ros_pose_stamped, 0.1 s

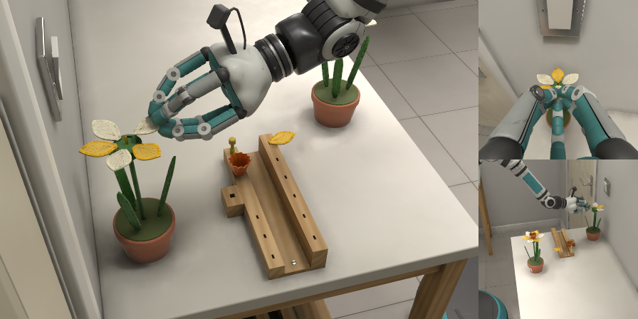R 882 -47 238, 94 12 -32, -18 -62 -76, 2, tips 0 -10 146, 10 -3 146, 6 10 147, -4 4 145, -14 -3 146. Base. Camera 945 543 704, -20 -71 -68, -96 27 0
pose: {position: {x: 0.8816, y: -0.0467, z: 0.2378}, orientation: {x: -0.746, y: 0.321, z: -0.502, w: 0.297}}
gripper: {position: 0.0021}
thumb: {thumb_x: 0.0000, thumb_y: -0.0101, thumb_z: 0.1464}
index: {index_x: 0.0104, index_y: -0.0031, index_z: 0.1464}
middle: {middle_x: 0.0058, middle_y: 0.0100, middle_z: 0.1466}
ring: {ring_x: -0.0039, ring_y: 0.0038, ring_z: 0.1453}
little: {little_x: -0.0135, little_y: -0.0034, little_z: 0.1459}
base: {forward: 0.0000, left: 0.0000, turn_left: 0.000}

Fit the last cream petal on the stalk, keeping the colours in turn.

pose: {position: {x: 0.8814, y: -0.0470, z: 0.2315}, orientation: {x: -0.746, y: 0.321, z: -0.502, w: 0.297}}
gripper: {position: 0.0000}
thumb: {thumb_x: -0.0010, thumb_y: 0.0011, thumb_z: 0.1396}
index: {index_x: -0.0053, index_y: 0.0018, index_z: 0.1366}
middle: {middle_x: -0.0003, middle_y: -0.0059, middle_z: 0.1366}
ring: {ring_x: 0.0041, ring_y: -0.0058, ring_z: 0.1370}
little: {little_x: 0.0023, little_y: -0.0033, little_z: 0.1371}
base: {forward: 0.0001, left: -0.0001, turn_left: 0.000}
